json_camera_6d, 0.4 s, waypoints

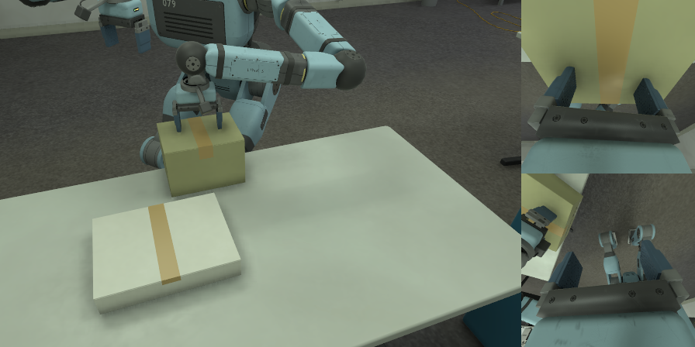R -337 -330 970, -1 79 61, -90 -27 34, 94. L -161 -131 999, -1 79 61, -99 9 -14, 93. Camera 655, 1 -79 -61
{"right": {"position": [-0.337, -0.330, 0.970], "rotation": [-0.429, 0.546, -0.719, -0.903, -0.266, 0.337], "gripper": 0.094}, "left": {"position": [-0.161, -0.131, 0.999], "rotation": [0.164, 0.600, -0.783, -0.986, 0.093, -0.136], "gripper": 0.093}}

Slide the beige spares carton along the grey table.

{"right": {"position": [-0.336, -0.330, 0.969], "rotation": [-0.429, 0.546, -0.719, -0.903, -0.267, 0.337], "gripper": 0.094}, "left": {"position": [-0.076, -0.127, 1.003], "rotation": [0.164, 0.600, -0.783, -0.986, 0.094, -0.135], "gripper": 0.094}}
